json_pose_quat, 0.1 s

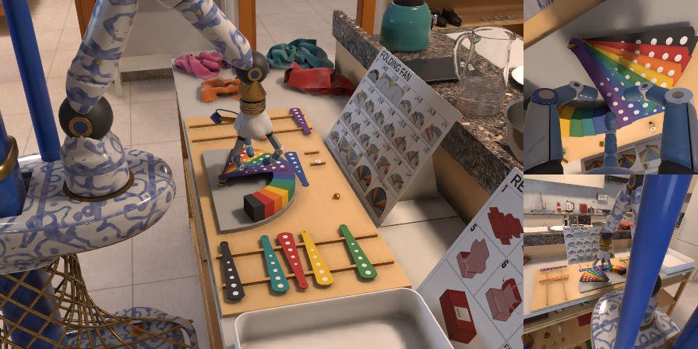R 427 17 868, 1 6 -100, 82 57 4, 41, tips 0 -28 133, 25 14 132, -25 14 133. Base. Camera 216 -1170 1573, 16 84 -52, 98 -20 -2
{"arm": {"position": [0.427, 0.017, 0.868], "rotation": [0.011, -0.461, -0.887, -0.030], "gripper": 0.041, "thumb": [0.000, -0.028, 0.133], "index": [0.025, 0.014, 0.132], "middle": [-0.025, 0.014, 0.133]}, "base": [0.000, 0.000, 0.000]}

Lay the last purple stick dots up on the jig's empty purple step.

{"arm": {"position": [0.456, 0.057, 0.884], "rotation": [0.005, -0.369, -0.929, -0.024], "thumb": [0.000, -0.029, 0.133], "index": [0.025, 0.015, 0.133], "middle": [-0.025, 0.014, 0.132]}}
